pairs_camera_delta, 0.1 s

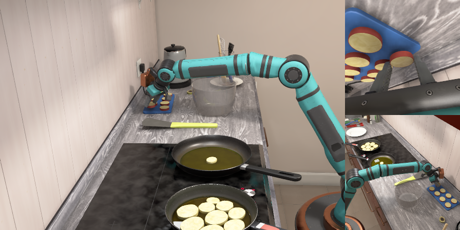R -107 -60 2007, -38 63 68, -69 30 -66, 46. Camera 717, -5 -93 -37

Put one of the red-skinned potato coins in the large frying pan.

position x=+5 y=-36 z=-41 rotation rx=-0.1 ry=-1.8 rz=-0.8 grip=-1
